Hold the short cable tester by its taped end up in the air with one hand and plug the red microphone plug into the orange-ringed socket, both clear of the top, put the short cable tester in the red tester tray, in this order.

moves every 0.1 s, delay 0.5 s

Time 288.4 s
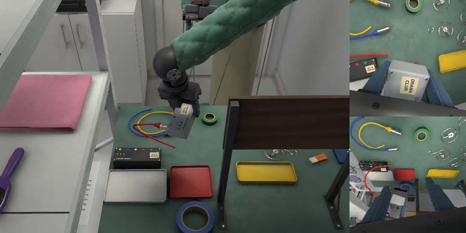C544 R519659498497585447597515519061e437536583 L506680434519597518593488465060e599557454

L512538497497497502500
L516540501
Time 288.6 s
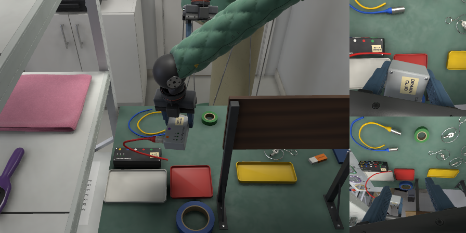C544 R519660497497585447597515519061e437536583 L500685426509599510598493484060e597558454

L517540502
L517539502
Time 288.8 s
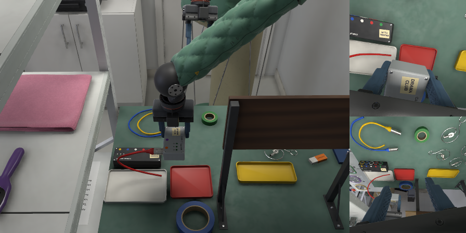C544 R519660497497585447597515519061e437536583 L498690420503600504600498496060e595559453

L516538502e489524489
L514534502e488523490
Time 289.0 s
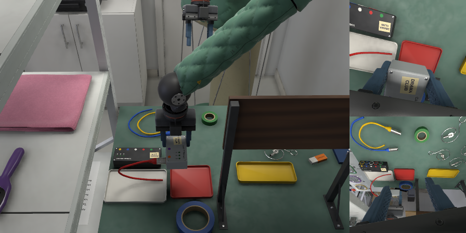C544 R519659498497585447597515519061e437536583 L500697418500600502600500501060e593561452

L511528502e489521491
L507520502e490519492
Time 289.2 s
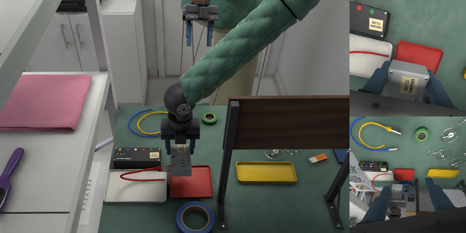C544 R519660497497585447597515519061e437536583 L503707418500600501600500501060e592565450

L504514502e490516493
L501508502
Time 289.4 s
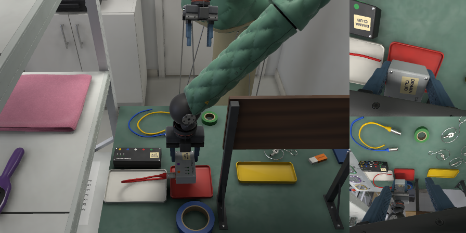C544 R519660497497585447597515519061e437536583 L506715418500600501600500501060e592569448

L501505502
hold
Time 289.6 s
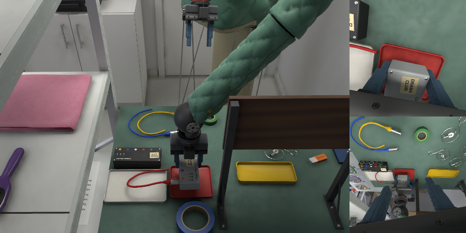C544 R519660497497585447597515519061e437536583 L509723418500600501600500501060e590572446

hold
hold
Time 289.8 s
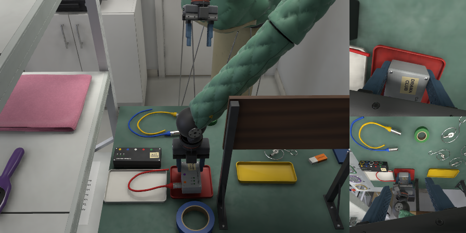C544 R519659497497585447597515519061e437536583 L510727418500600501600500501060e589575445

hold
L500498502500500500516
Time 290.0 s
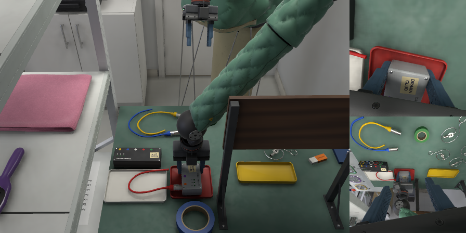C544 R519659497497585447597515519061e437536583 L510729418500600501600500501060e588576445

hold
hold
hold
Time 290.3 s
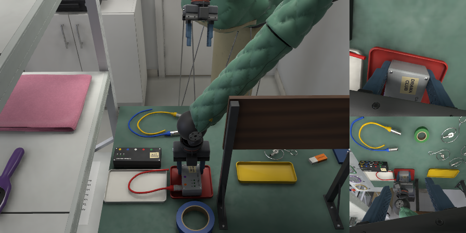C544 R519660498497585447597515519061e437536583 L510730418500600501600500501060e588576444

L500497501
L501490501
L501480501500500500508
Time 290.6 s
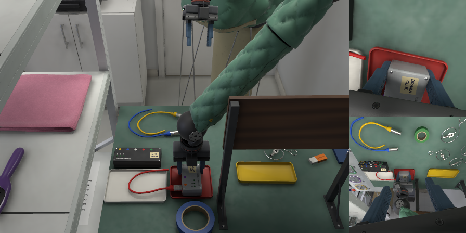C544 R519659498497585447597515519061e437536583 L510730418500600501600500502060e588576444

L500469502
L500462502500500500507
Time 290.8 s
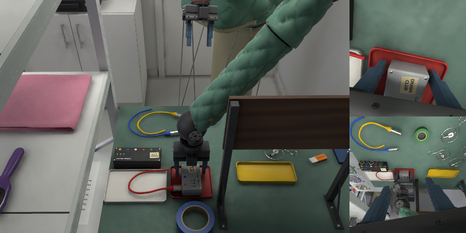C544 R519660498497585447597515519061e437536583 L510730418500600501600500502076e588576444

L500455501
L500452501e513484509
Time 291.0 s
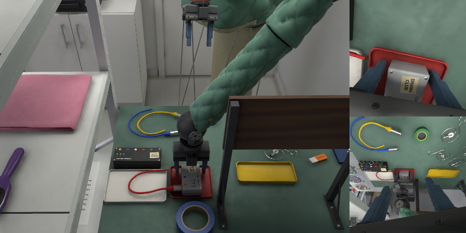C544 R519660498497585447597515519061e437536583 L510729418500600501600500501076e588576444

L500456502e509486508
L500463501
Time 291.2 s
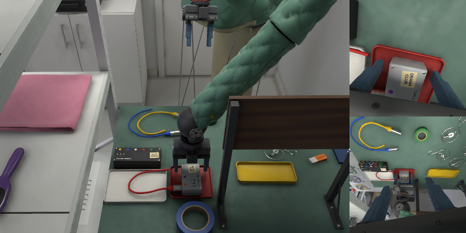C544 R519660497497585447597515519061e437536583 L510725418500600501600500501084e590575445

L500478501
hold
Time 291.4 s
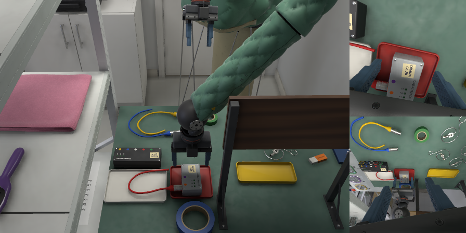C544 R519659498497585447597515519061e437536583 L510717418500600501600500501091e594571447

L501498501
hold
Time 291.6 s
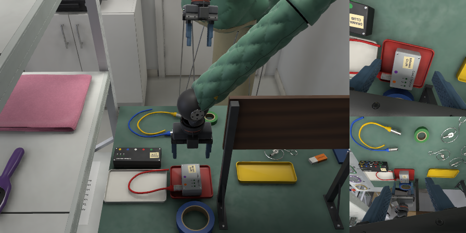C544 R519660498497585447597515519061e437536583 L510707418500600501600500501091e598567450

L500498502
hold
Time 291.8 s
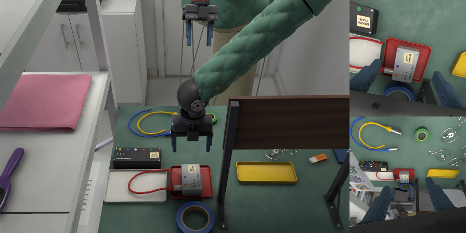C544 R519659498497585447597515519061e437536583 L510700418500600501600500501091e601563452

hold
hold
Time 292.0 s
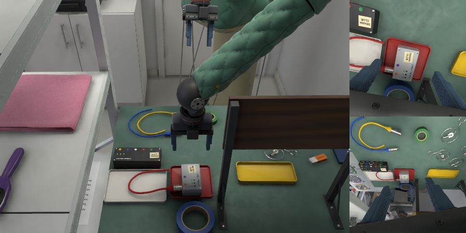C544 R519660498497585447597515519061e437536583 L510700418500600501600500501091e602563452

hold
hold
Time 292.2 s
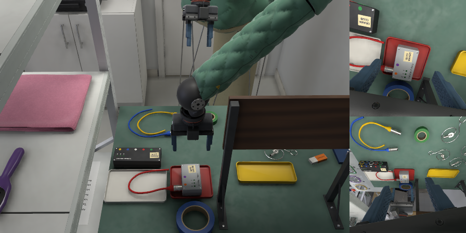C544 R519660497497585447597515519061e437536583 L510700418500600501600500502091e602563452

hold
hold
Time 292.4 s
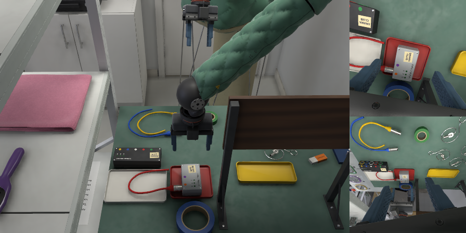C544 R519659498497585447597515519061e437536583 L510700418500600501600500501091e602562452

hold
hold
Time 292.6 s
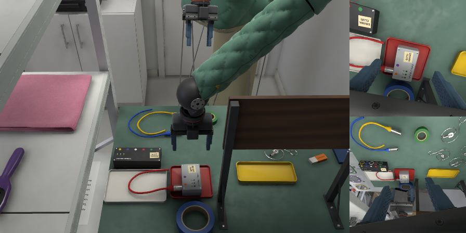C544 R519659498497585447597515519061e437536583 L510700418500600501600500501091e602562452

hold
hold
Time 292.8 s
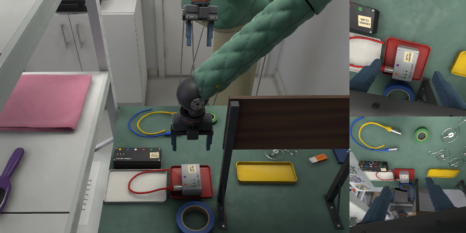C544 R519660497497585447597515519061e437536583 L510700418500600501600500501091e602562452

hold
hold
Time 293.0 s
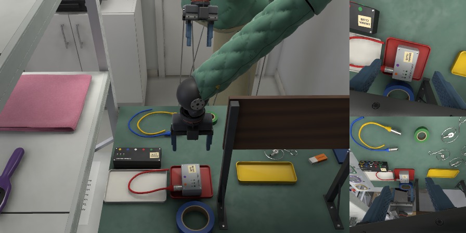C544 R519660497497585447597515519061e437536583 L510700418500600501600500501091e602562452

hold
hold
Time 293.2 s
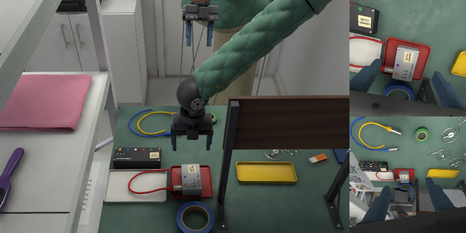C544 R519660498497585447597515519061e437536583 L510700418500600501600500501091e602562452

done
